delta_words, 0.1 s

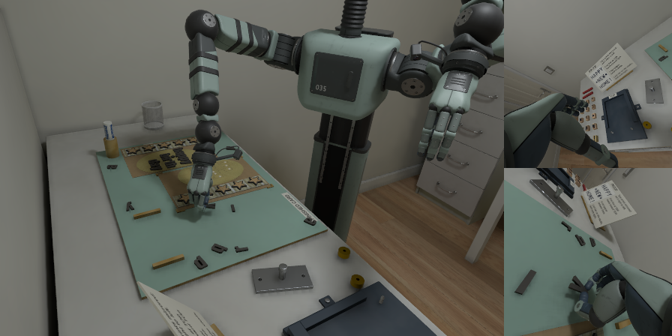R -103 553 726, 0 100 0, -18 0 -98, 0, tips 15 29 90, 16 47 91, 5 37 54, -8 34 49. L 316 237 523, 0 100 0, 52 0 85, 81, tips 13 10 103, 18 -89 104, 3 -89 105, -11 -90 102. Base. Camera 584, 2 50 86, 100 -5 0

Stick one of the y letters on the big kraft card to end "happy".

R left 2 away 6 cw 4 close 1t500506497i501495497m500500499r500501499 L tipaway 0 B500500500
